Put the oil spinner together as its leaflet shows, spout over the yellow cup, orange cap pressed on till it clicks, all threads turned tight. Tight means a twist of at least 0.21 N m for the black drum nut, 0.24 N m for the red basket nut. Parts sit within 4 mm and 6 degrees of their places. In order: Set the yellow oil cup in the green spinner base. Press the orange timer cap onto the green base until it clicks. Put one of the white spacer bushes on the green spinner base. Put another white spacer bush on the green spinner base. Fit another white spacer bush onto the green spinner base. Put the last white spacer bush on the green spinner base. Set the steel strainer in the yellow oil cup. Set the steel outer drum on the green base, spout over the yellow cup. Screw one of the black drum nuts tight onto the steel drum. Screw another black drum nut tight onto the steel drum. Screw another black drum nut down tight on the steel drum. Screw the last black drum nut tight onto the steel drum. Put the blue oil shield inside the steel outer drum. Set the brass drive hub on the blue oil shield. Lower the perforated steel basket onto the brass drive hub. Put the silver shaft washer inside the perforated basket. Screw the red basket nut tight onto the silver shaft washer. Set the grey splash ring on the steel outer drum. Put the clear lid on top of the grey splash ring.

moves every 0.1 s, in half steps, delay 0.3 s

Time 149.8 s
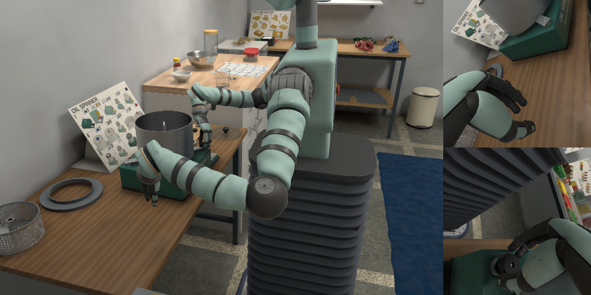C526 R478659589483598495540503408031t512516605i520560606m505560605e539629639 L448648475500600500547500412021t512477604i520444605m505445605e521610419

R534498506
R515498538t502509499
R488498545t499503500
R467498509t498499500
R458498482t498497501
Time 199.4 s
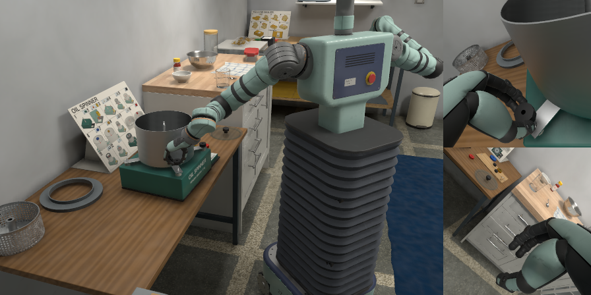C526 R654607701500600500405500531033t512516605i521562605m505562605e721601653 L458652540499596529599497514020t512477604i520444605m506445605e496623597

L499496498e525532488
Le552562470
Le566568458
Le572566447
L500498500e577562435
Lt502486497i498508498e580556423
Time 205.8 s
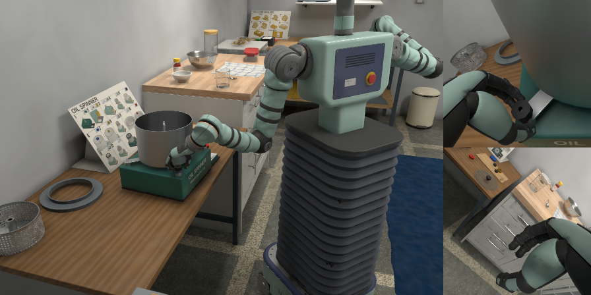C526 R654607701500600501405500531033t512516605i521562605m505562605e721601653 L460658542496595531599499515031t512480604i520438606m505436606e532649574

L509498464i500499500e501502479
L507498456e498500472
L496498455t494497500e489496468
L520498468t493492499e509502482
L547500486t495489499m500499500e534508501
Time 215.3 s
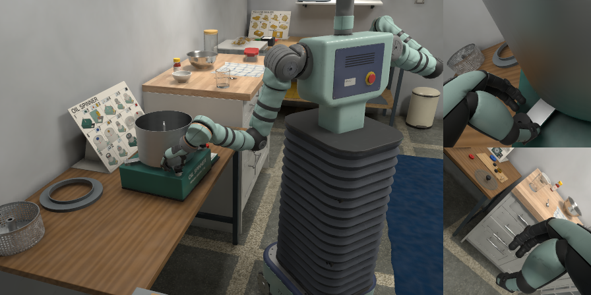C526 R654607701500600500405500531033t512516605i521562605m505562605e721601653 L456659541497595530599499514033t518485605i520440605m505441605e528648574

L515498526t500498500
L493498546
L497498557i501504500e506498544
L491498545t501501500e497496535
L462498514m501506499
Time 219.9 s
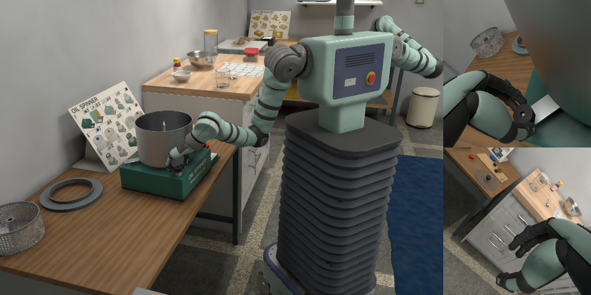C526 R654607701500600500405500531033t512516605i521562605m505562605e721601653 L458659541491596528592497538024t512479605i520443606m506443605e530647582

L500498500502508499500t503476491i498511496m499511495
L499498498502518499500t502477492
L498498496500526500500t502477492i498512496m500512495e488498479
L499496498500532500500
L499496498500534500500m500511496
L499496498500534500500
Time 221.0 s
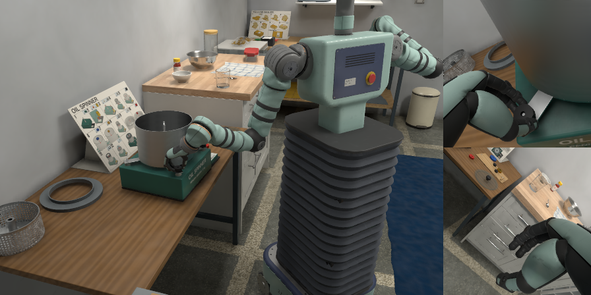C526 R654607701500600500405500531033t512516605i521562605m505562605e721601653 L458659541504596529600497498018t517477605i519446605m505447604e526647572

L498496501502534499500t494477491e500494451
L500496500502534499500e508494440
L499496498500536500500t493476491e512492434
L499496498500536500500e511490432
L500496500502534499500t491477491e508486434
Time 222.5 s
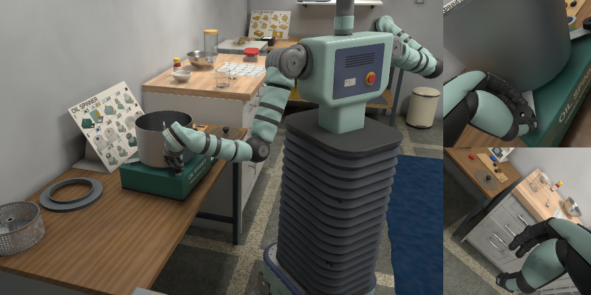C526 R654607701500600500405500531033t512516605i521562605m505562605e721601653 L458659541523595519571497430018t518477604i519446605m504447604e526640539

L499496498500484500500t496494498i500503499m500502499
L501496497499474498500t500501500i500499500m500499500
L501496497499468498500t500501500i499498500m500499500
L501496497500466500500t500501500i499498500m500498500e513516531
L501498497500464500500t500502500i500498500m500498500
L502498499500464500500t499505500i500494500m500494500
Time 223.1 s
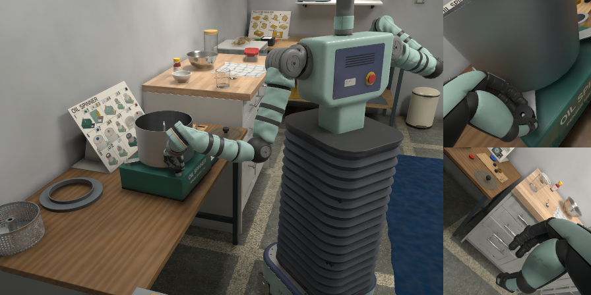C526 R654607701500600500405500531033t512516605i521562605m505562605e721601653 L458659541520596521579497439020t518478604i520445605m504445604e528642541

L502498499500466500500t497505500m501494501
L502498499500466500500t496503500e512512539
L502498499500464500500
L503498501500464500500t498500500
L503498501500468500500t498496500i500503500m500503500
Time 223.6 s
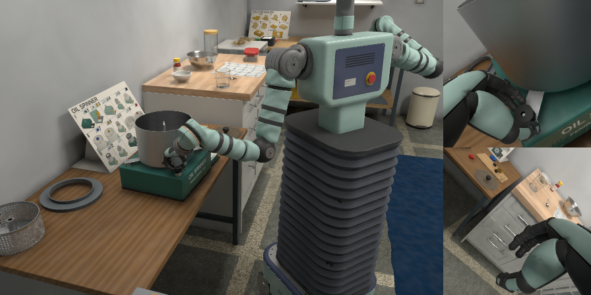C526 R654607701500600501405500531033t512516605i521562605m505562605e721601653 L458659541512596527595497469031t517483605i520439605m504439605e533646550

L500498500500474500500t499494500i500505500m500505500
L500498500500482500500i500505500m500505500
L502500499500490500500t500495500i500505500m500505500e499502516
Lt500501500i500505500m500505500
L497498499t500499500i500501500m500501500
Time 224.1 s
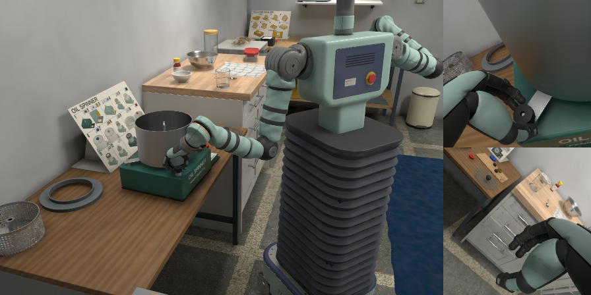C526 R655607701500600500405500531033t512516605i521562605m505562605e721601653 L458658541503595530600497500028t513481605i520440605m505440605e536649559

Lt501490497i500504498m500504498
Lt502480494i499507498m500507497
L502498499500502500500t503475491i499510497m500510496
L500498500500510500500
L498498501500520500500t503477492i498512496m500511496
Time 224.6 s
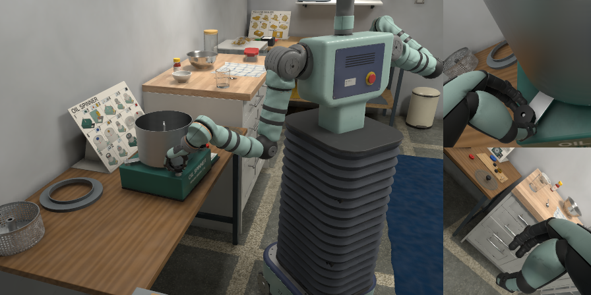C526 R654607701500600500405500531033t512516605i521562605m505562605e721601653 L458659541501595530600497505023t512479605i520445605m505444605e536649561

L496498502500528500500
L496498502500532500500
L499498503500536500500m500509496e484490468
L499498503500536500500
L500496504502536499500t497477491m500508497
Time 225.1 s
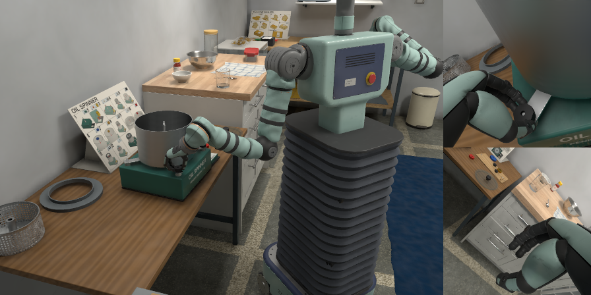C526 R654607701500600501405500531033t512516605i521562605m505562605e721601653 L458659541505596529600497491020t514477604i519445605m505446605e535648556

L500496504502538499500
L500496504500538500500e482484469
L501496506500538500500t493477491m500506498
L501496506500536500500
L501496502500534500500
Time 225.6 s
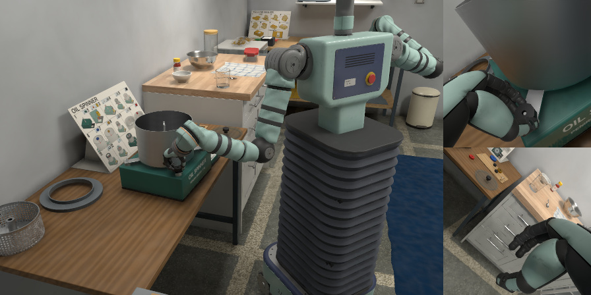C526 R654607700500600501405500531033t512516605i521562605m505562605e721601653 L458659540515595526591497459019t518477604i519444605m505448604e531645547

L500496500500528500500t492477491i500509497e483486479
L500496500500520500500
L499496498499512498500t490478491m501508497
hold
hold
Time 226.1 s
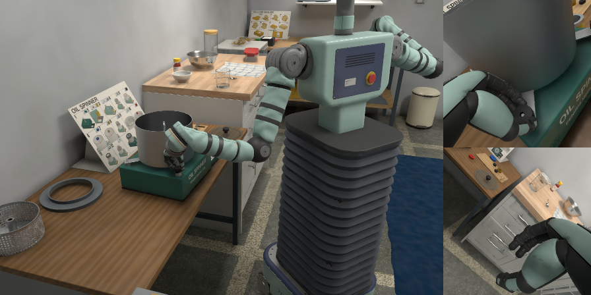C526 R655607701500600500405500531033t512516605i521562605m505562605e721601653 L458659541521596521575497434017t518476604i519446605m504447604e527641540

Lt488478491
Lt495484495i499507498m501506498
Lt496494499i500502500m500502500
Lt500501500i500499500m500499500
Lt499501500i500499500
Lt498502500i500498500m500498500
Lt499502500i500498500m500498500
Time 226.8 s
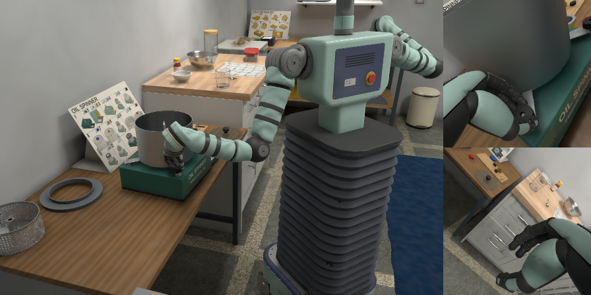C526 R654607701500600500405500531033t512516605i521562605m505562605e721601653 L458659541523596519571497429018t520476604i520446605m504447604e526640539

Lt498506500i500495500m500494500
Lt495506500i500495500m501493501
Lt495504500i500497500m501495501
Lt496501500
Lt497500500m501500500
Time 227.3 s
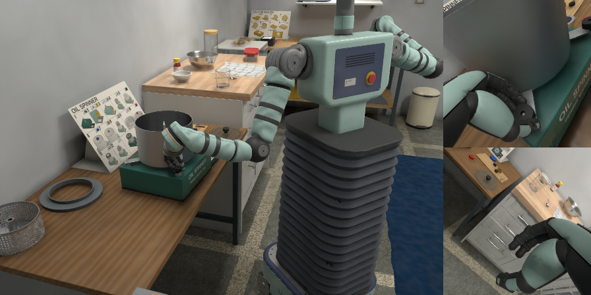C526 R654607701500600501405500531033t512516605i521562605m505562605e721601653 L458659541523595518570497429026t519480604i520442605m504442604e526640538

hold
Li500499500
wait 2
L500476500
L500452500
L501442502e497480466
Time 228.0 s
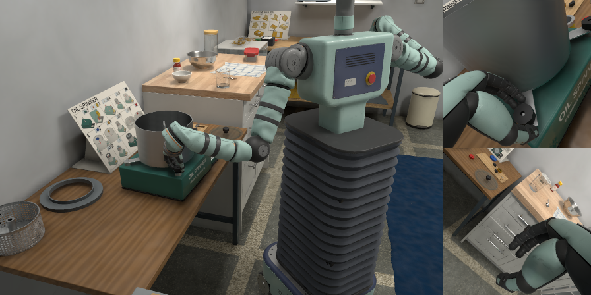C526 R654607701500600501405500531033t512516605i521562605m505562605e721601653 L458659541523595518570496429034t513484605i520438605m506438605e526640538

L501440502
L500440500
L500440500
L500442500e492472466
L500440500e491472469
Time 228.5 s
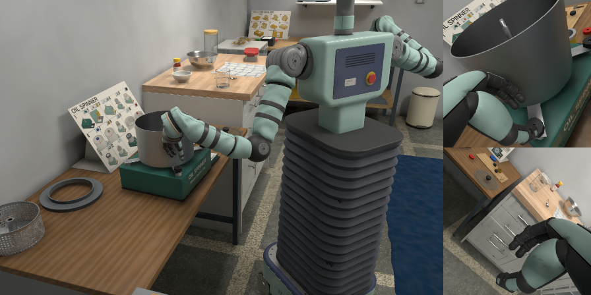C526 R654607701500600501405500531033t512516605i521562605m505562605e721601653 L458645541523596518570496429034t513484605i520438605m506438605e526635531

L501436502502498499500e492466466
L503430510503494501500
L505432533501494502500
L507438559500494500500t500501500i500499500m500499500
L507454583502492499500e479490502
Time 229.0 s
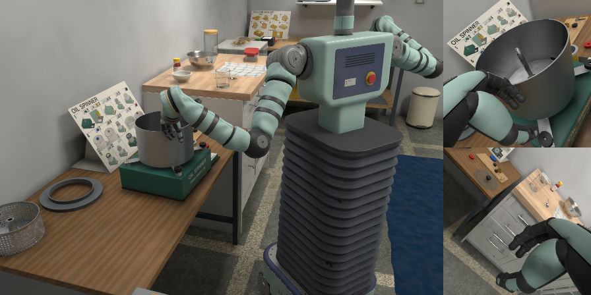C526 R654607701500600501405500531033t512516605i521562605m505562605e721601653 L458631541523595519571496429034t513484605i520438605m506438605e523626520

L509470600502490499500e476506519
L512486606502492499500e476512528
L513496607502492499500e474516533
L512502606501492502500e472518538
L512506606501492502500e470518544
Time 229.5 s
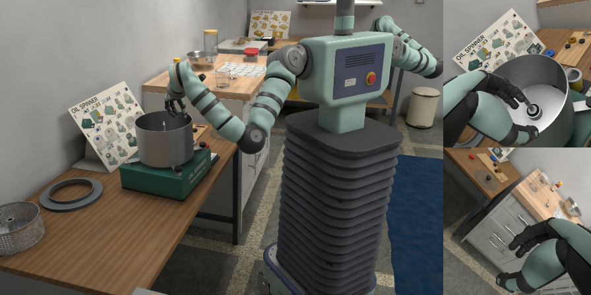C526 R654607701500600501405500531033t512516605i521562605m505562605e721601653 L460616562521596520576496436035t513485605i520437605m506437605e519622518

L510510607503492501500e471518550
L509514605503490501500e471520554
L509514605502490499500e469518560
L507516606502492499500e467516565
L500516605501492502500e469516573
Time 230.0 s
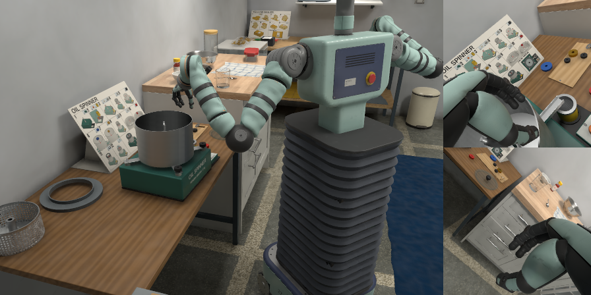C526 R654607701500600501405500531033t512516605i521562605m505562605e721601653 L463619592520596522581497442036t513485605i520437605m506437605e511625528

L491518605501492502500e471516581
L481518603501492502500e473514587
L474520602503490501500e480512590
L472522601503490501500e487512591
L472526598501492502500e493508590
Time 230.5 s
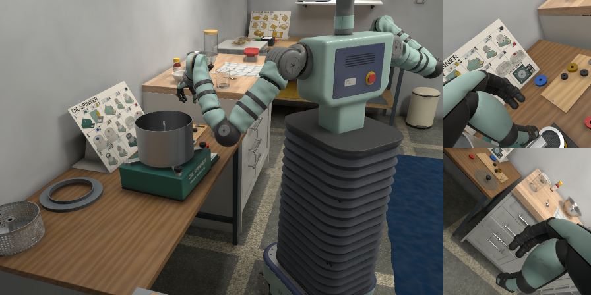C526 R654607701500600501405500531033t512516605i521562605m505562605e721601653 L463624621518596523586496448036t513485605i520437605m506437605e502629547

L472530596501492502500
L473534596501492502500
L474542593502492504500
L475548590502490504500
L477556585501490502500
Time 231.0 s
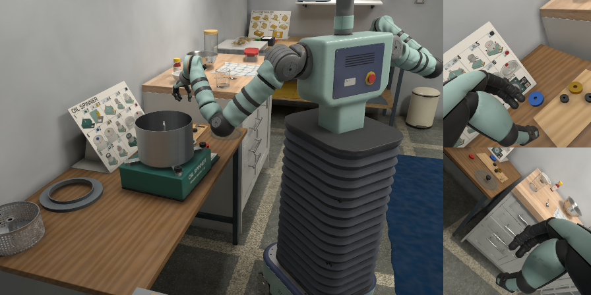C526 R654607701500600500405500531033t512516605i521562605m505562605e721601653 L455632648517595525590495456036t513485605i520437605m506437605e498631571

L479566579501492502500
L481576570502492504500
L483582557502490504500
L490590543501492502500
L492592529501492502500
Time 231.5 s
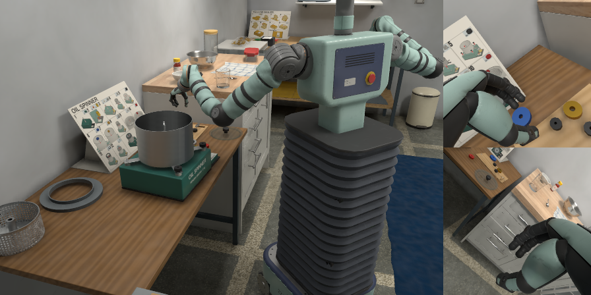C526 R654607701500600500405500531033t512516605i521562605m505562605e721601653 L448648672515596526593496463036t513485605i520437605m506437605e498629589

L496578515
L500558504501498502500
L502530499501498502500
hold
hold
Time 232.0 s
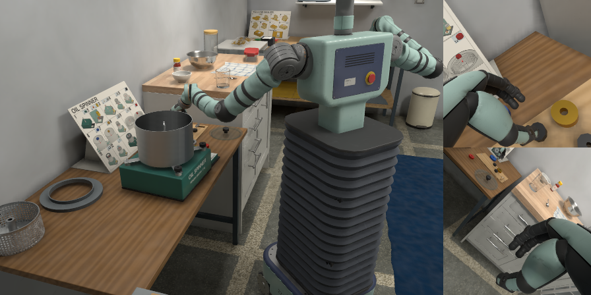C526 R654607701500600500405500531033t512516605i521562605m505562605e721601653 L446670681512596527595496469036t513485605i520437605m506437605e501628598

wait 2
L499498498
L499508498
L498524496
L499532494
L499530494
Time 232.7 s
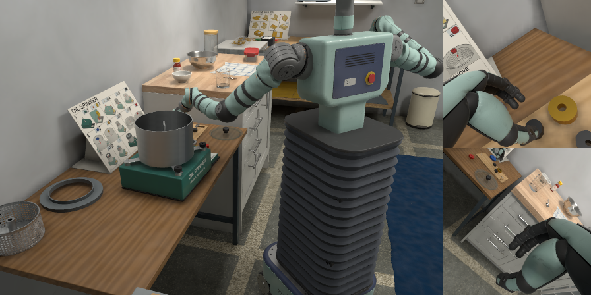C526 R654607701500600500405500531033t512516605i521562605m505562605e721601653 L446674681511596527595497470036t513485605i520437605m506437605e502628599

L498528496t500495500i500505500m500505500
L499528498
L501520497t500495500i500505500m500505500
Lt500501500i500505500m500505500
Li500505500m500505500
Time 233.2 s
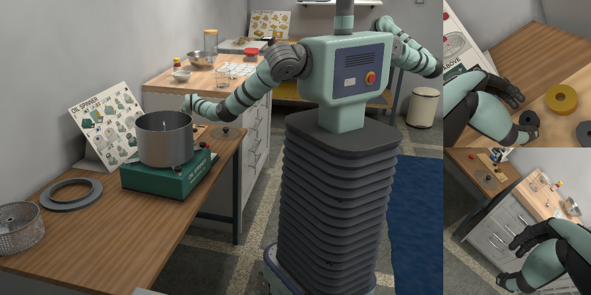C526 R654607701500600500405500531033t512516605i521562605m505562605e721601653 L445683681511596527595497470034t513484605i520438605m506438605e503628600

Li500505500m500505500
Li500505500m500505500
Li500505500m500505500
Lm499500500
Lt500493499i499501499m499501499
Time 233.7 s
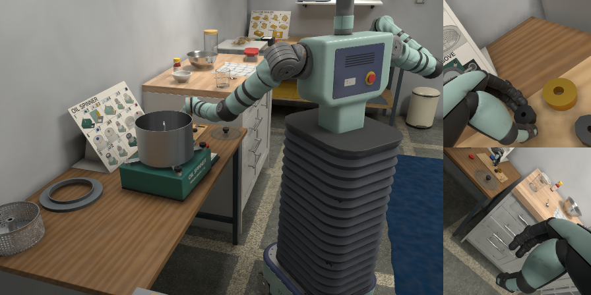C526 R654607701500600500405500531033t512516605i521562605m505562605e721601653 L445685681511596527595497470025t513483605i520446605m506446605e503628601

Lt501489498i499501499m500502498
L501498497
Li499504499m500504499
Lt500493499
Li499505499
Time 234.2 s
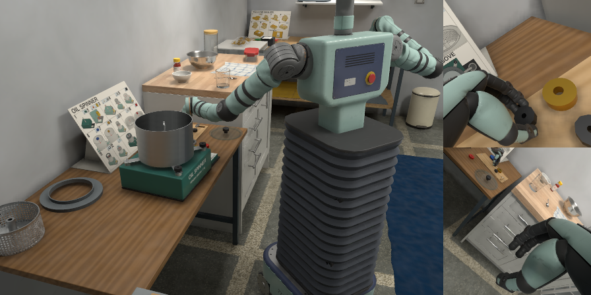C526 R654607701500600500405500531033t512516605i521562605m505562605e721601653 L445685681511596527595497470022t513482604i520448605m505447605e503628601

L501498497
L501494497500502500500t500491498m500505498
L501474497500508500500t501485497i499507498m500507497
L501448497500518500500t501484496i499508497
L504422498500528500500t501483496m499508497
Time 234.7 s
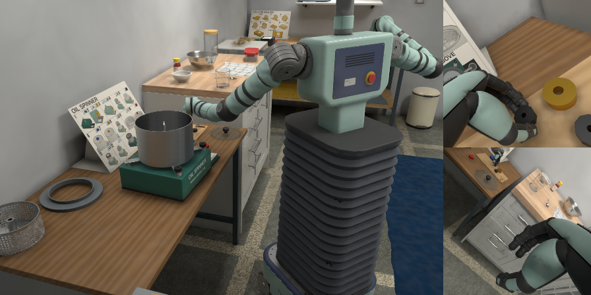C526 R654607701500600500405500531033t512516605i521562605m505562605e721601653 L445685681511596527595497470022t513482604i520448605m505448605e503628601

L509404500501534497500
L521400501501536497500e471482477
L535402503500538500500e472482480
L546406504500540500500
L551406504499540498500
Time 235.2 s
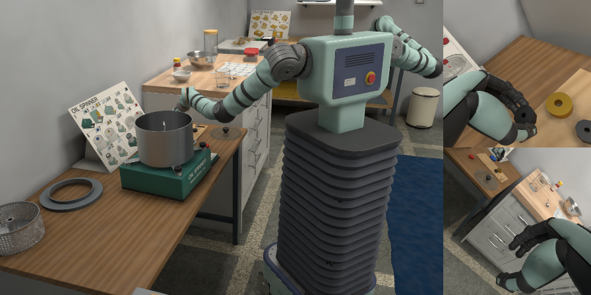C526 R654607701500600500405500531033t512516605i521562605m505562605e721601653 L447670681517596524588497452020t512481604i520448605m505448605e499627595

L554408505501538497500
L555410504501538497500
L551408495499538498500
L545404487499538498500
L545404482499540498500
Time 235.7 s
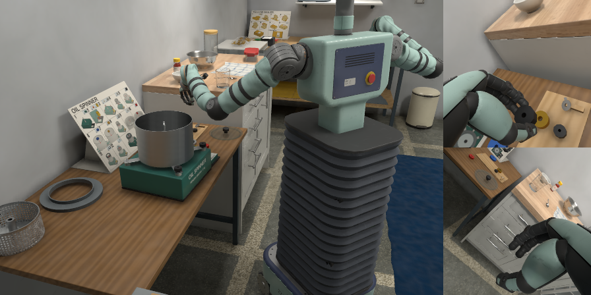C526 R654607701500600500405500531033t512516605i521562605m505562605e721601653 L458647682523596518568497427020t512481604i520448605m505449605e493623592

L545404482499540498500
L543406483499538498500
L540410482499536498500e478452515
L533426486499530498500
L524444490501522497500
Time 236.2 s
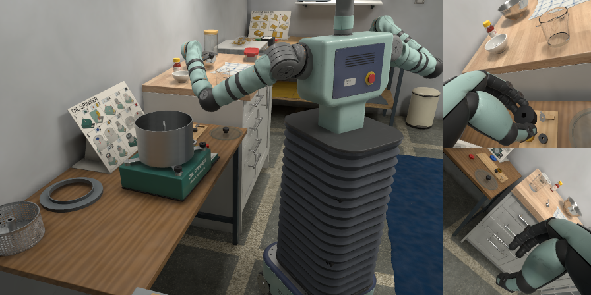C526 R654607701500600500405500531033t512516605i521562605m505562605e721601653 L471622679527596508537497407020t512481604i520448605m505449605e486613592

L513468494
L503488496499504498500t501486497m500506498
Lt501488497i499506498m501505498
hold
Lt501488498m500505498
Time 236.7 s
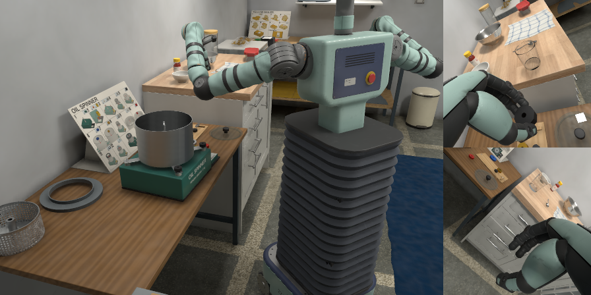C526 R654607701500600500405500531033t512516605i521562605m505562605e721601653 L480603676529596501511497401020t512481604i520448605m505449605e482603594

L501496497 B501506506
B501516516
B502528527
B503538537
B503547545
